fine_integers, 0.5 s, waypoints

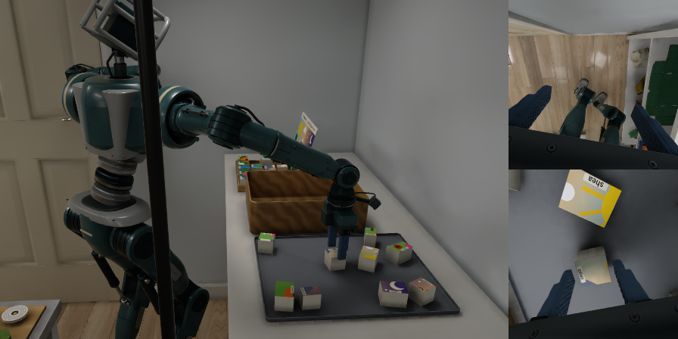R 108 -711 57, 0 0 -100, -67 -74 0, 54. L 379 263 191, 0 0 -100, 42 -91 0, 110. Base. Camera -786 -1079 630, 76 54 -35, 58 -81 1
10789,-71106,5668,29317,-11209,-52,5373,37890,26251,19078,30646,6764,-77,11000,0,0,0

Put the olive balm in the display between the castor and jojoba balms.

10789,-71106,4268,29344,-11083,-33,4873,37833,26288,19010,30645,6764,-76,11000,-12,-16,-2
